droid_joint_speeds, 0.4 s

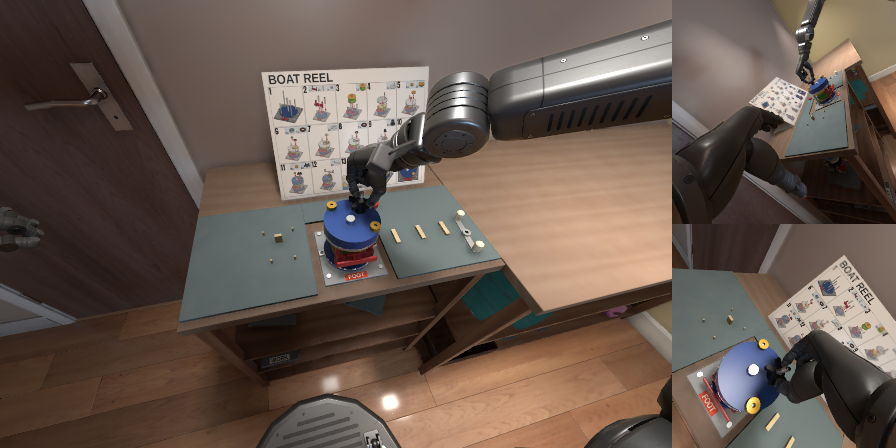R joints 157 40 -146 121 96 -31 44, 477 -156 141, -1 1 -100, 89 46 0, 6, tips 13 32 123, 16 61 125, 7 45 63, -10 42 56, -22 42 51. L joints 90 100 -73 108 153 -62 -68, 388 345 186, 21 -45 -87, -37 78 -50, 96, tips 15 12 123, 21 -106 124, 4 -106 125, -13 -107 122, -28 -104 102. Torso joints 183. Base. Head -13 40. Camera 155 -18 462, 63 -17 -76, -22 -97 4

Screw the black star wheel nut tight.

[-0.37, -0.14, 0.64, 0.09, -0.52, -1.34, 1.98, 1.00, 0.000, 0.000, 0.000, 0.000, 0.000, 0.000, 0.000, 0.000, 0.000, 0.001, 0.003, -0.003, 0.000, 0.000, 0.000, 0.00, 0.00, -0.01, 0.00, 0.00, 0.00, -0.01, 0.00, 0.000, 0.000, 0.000, 0.000, 0.000, 0.000, 0.000, 0.000, 0.000, 0.000, 0.000, 0.000, 0.000, 0.000, 0.000, 0.002, 0.000, 0.000, 0.000, 0.00, 0.00]
